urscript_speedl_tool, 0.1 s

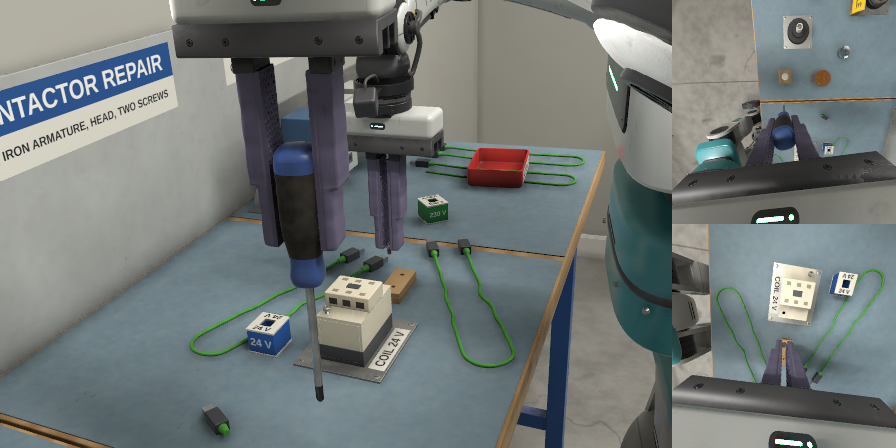R 40 377 813, -1 100 -1, -91 0 42, 8. L -36 191 441, 0 100 0, -95 -1 31, 29. Base. Camera 478, -3 40 92, 100 7 0

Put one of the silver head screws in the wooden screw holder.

speedl(in_tool([-0.188, 0.030, 0.081, 0.00, 0.00, 0.00]), a=5) # right
rq_move(255) # right
speedl(in_tool([0.000, 0.000, 0.000, 0.00, 0.00, 0.00]), a=5) # left
rq_move(255) # left
set_base([0.000, 0.000, 0.00])
